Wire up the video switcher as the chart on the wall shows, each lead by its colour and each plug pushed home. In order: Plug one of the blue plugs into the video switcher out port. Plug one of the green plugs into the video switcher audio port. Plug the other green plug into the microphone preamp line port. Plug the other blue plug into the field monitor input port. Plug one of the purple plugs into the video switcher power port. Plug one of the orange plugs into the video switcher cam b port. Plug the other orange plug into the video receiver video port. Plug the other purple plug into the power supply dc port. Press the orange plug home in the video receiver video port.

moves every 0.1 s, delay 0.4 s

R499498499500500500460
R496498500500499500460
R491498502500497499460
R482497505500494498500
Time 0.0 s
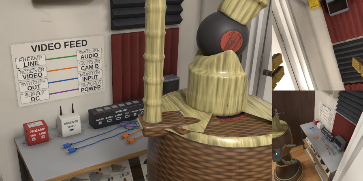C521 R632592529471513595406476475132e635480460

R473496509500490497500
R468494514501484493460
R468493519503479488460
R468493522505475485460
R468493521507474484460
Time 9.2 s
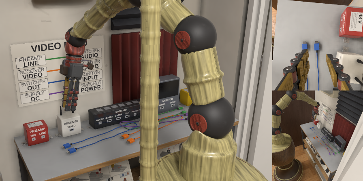C521 R430633555483597486438500578037e508516499

R501512499e497519503
R501513499e497519503
R502514499e496519503
R501514499e497519503
R501514499e497520503
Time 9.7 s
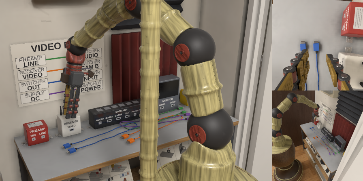C521 R430641555483597486438500578037e508524499

R501515499e496520503
R501513499e497519503
R501513499e497519503
R502514499e496519503
R502514499e497519503
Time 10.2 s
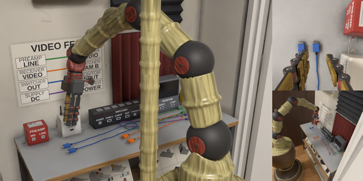C521 R430650555483597486438500578037e508533499

R501511500e497519502
R501508500e498517502
R501503499e498511502
R501500499
hold
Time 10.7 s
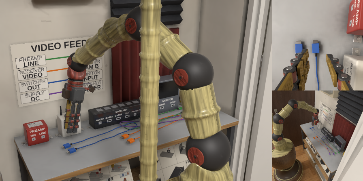C521 R430658555483597486438500578037e508541499

hold
hold
hold
R501503497500499500500
R501507496
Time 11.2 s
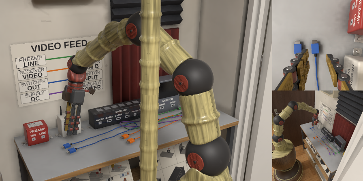C521 R430660555483597486438500578037e508545498

R501511494500499500500
R501512494500498500500
R501510495
R500504497
R501500498
hold
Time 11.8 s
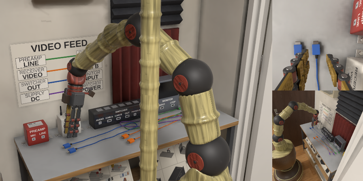C521 R430663554483597486437500577037e507546499

hold
hold
hold
hold
R500498500
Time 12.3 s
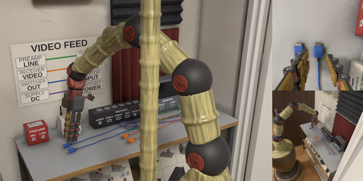C521 R430667552483598485436500577037e507547499

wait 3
R501499499
R501501499500500501500
R500503499
R501504499
R501504499
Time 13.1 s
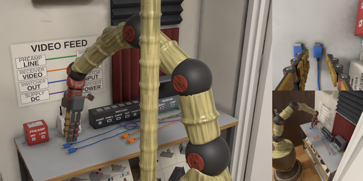C521 R429667553483598485436500577037e506547499

R501503499
R501503499
R501503499
R501504499
R501503499
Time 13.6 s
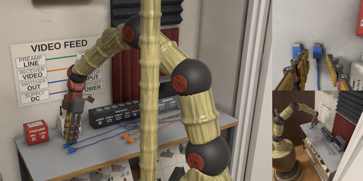C521 R429669553483597485436500577037e506548500

R501503499
R501503499
R501503500
R501502500
R501501499
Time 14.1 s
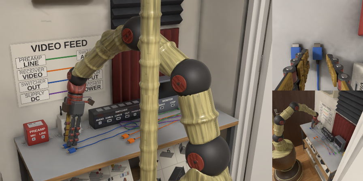C521 R429672552483597485436500577037e505549500

R501501499
R501498499
hold
hold
hold
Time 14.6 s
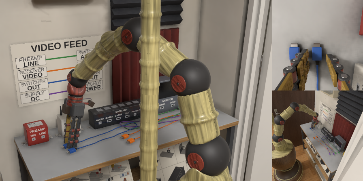C521 R429674553483597485436500577037e505550501

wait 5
R502498500
R502498500500501500463
R502498500
hold
hold
hold
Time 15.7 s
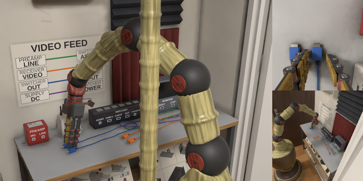C521 R429674553483597485436500577037e505550501

hold
hold
hold
hold
hold
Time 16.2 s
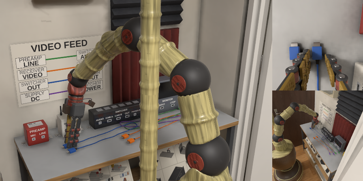C521 R429674553483597485436500577027e505550501

hold
hold
R501497499
R502489500
R504480501501501501500
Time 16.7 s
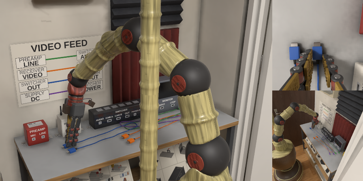C521 R429674553483597485436500577020e505550501

R512471507506508502500
R520468512511515504500
R525473516517519508500
R527483518521521511500
R529492519521523513500
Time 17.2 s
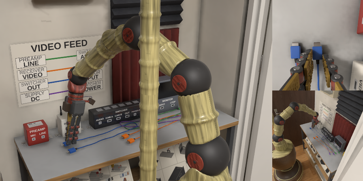C521 R430670553482597486437499577019e507548500

R531494521518524514500
R536497523510525512500
R540498525501527510500
R543499527496528509500
R545499528494529508500
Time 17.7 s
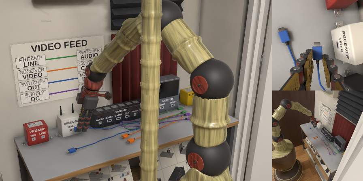C521 R443659562468592524470466589019e524535484

R546499527493529508500
R546499527493528508500
R545500526490528506500
R543500526485527504500
R540502526480526501500
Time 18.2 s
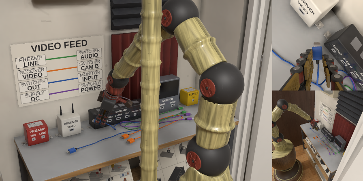C521 R464658575469584543523462590019e533533480

R536505525477524499500
R530509527481523499500
R523514529487520499500
R512516524494514500500
R503514518499507500500
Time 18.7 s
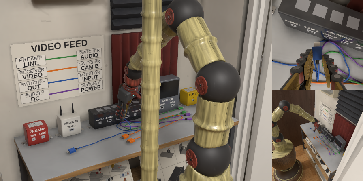C521 R487659589480591535567487573019e537534489

R499509510
R499503504
R500500500
hold
hold
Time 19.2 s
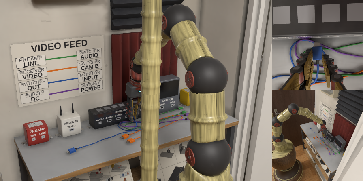C521 R496667602488597519586501551019e535542506

R500499498
R500499497
R500498496
R500497495501500501500
R500498495
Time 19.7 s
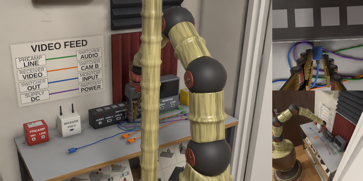C521 R496668603488597520586500551019e534543508

hold
hold
hold
R501498500
R500497502500500499500
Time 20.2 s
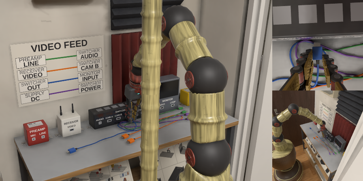C521 R495668601487597521586500551019e535542506

R499497503
R498498504
R498499503
R498499504
R498499504
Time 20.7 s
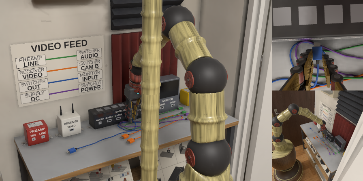C521 R495668602488597521586500551019e534542506

R498499505
R497499507
R496499508
R495499508
R496499508
